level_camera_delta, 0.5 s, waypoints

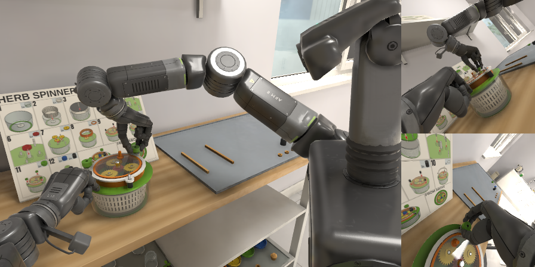R -179 337 659, 0 100 0, 63 0 78, 15, tips 14 31 124, 23 61 125, 6 61 125, -10 43 56, -22 42 51. L -240 372 504, 12 64 76, -10 77 -63, 0, tips 21 -44 80, 17 -51 125, 6 -44 74, -10 -40 66, -22 -39 60. Base. Camera 467, 1 40 92, 100 -2 0

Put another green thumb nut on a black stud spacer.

R499500501500474500504t500498500i500503500m500502500r500500500l500500500 L500505501499500500500t500500500i500502499m500500500r500499500l500500501 B500500501
